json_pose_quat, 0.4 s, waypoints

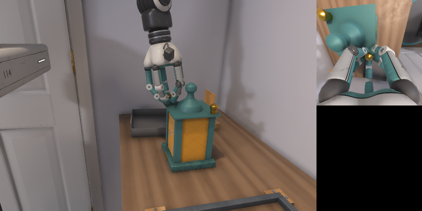R 504 61 170, 15 -14 -98, -53 82 -20, 12, tips 0 -15 147, 13 -6 147, 9 11 144, -9 10 145, -12 -5 147. Base. Camera 369 -463 342, 19 92 -34, 98 -19 1
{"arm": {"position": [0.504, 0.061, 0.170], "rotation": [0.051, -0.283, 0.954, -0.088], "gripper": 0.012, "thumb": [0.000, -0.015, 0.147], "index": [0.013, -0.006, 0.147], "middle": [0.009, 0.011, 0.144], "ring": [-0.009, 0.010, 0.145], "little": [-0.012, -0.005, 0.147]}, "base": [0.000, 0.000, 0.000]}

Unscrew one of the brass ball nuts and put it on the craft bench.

{"arm": {"position": [0.502, 0.062, 0.174], "rotation": [0.007, -0.655, 0.748, -0.105], "gripper": 0.000, "thumb": [-0.001, -0.004, 0.140], "index": [0.000, -0.001, 0.139], "middle": [0.005, 0.007, 0.142], "ring": [0.001, -0.001, 0.137], "little": [0.004, 0.002, 0.136]}}
